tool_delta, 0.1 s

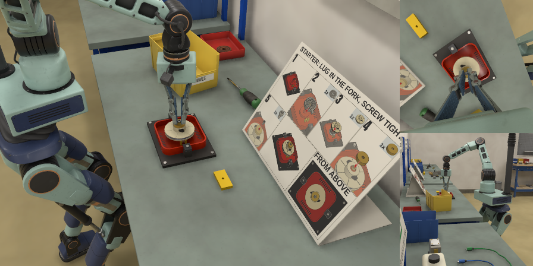R -56 643 863, 0 100 1, -100 0 -2, 9. Base. Camera 729, 0 63 78, 100 0 0

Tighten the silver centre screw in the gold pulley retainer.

R500500500501501559497 B500500500
